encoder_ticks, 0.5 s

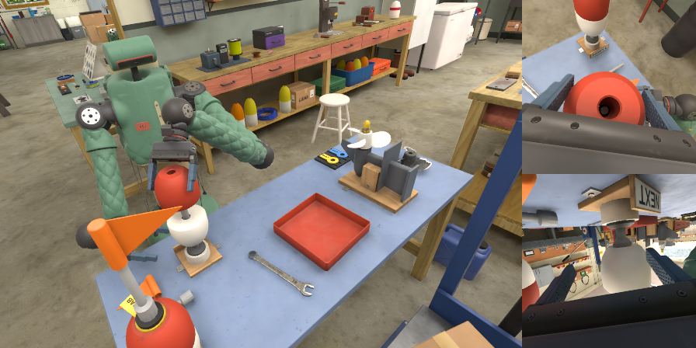R joints 32 5 -3 103 -113 79 135, 862 -73 112, 41 88 -23, -91 40 -9, 110. L joints 71 19 -39 99 -130 94 21, 897 16 329, 60 -37 -71, -54 -84 -2, 104. Torso joints 454. Base. Camera 1565 40 776, -77 27 -57, 39 92 -9
2412,2100,2019,3217,758,2950,3583,110,2852,2268,1608,3172,574,3119,2283,104,454,0,0,2048

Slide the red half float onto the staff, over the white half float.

2412,2100,2019,3217,758,2950,3583,110,2788,2283,1597,3199,543,3080,2280,99,454,0,0,2048
